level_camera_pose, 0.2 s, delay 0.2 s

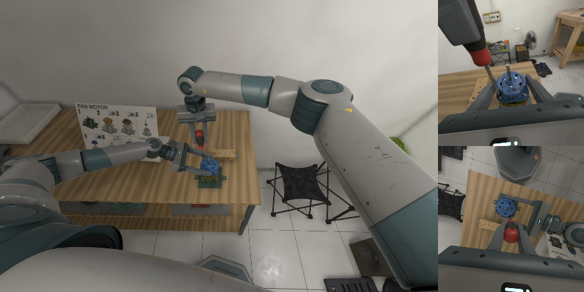R -76 527 461, 0 100 0, -99 0 -11, 31. L -45 671 431, 88 47 -2, -2 0 -100, 83. Base. Head 16 51. Camera 1643, 0 78 63, 100 0 0
R481632365500600500401500489031 L489668358588547498498500400083 B500500500 E500500

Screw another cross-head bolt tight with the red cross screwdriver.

R481634365500600500401500484000 L489668358588547498498500400073 E501500
